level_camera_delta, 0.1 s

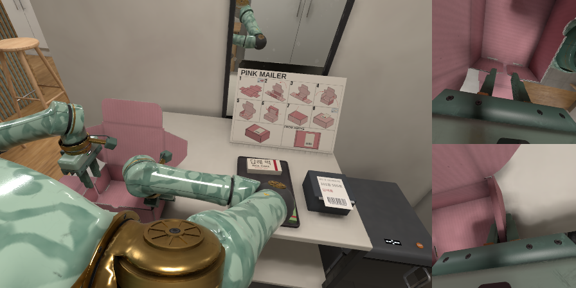R -135 566 438, 4 90 43, 99 1 -11, 10. L -337 514 455, 0 100 2, -12 2 -99, 32. Base. Camera 597, 3 63 78, 100 -5 0

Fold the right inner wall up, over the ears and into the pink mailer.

R502508501498500499498 L500510499499500500503
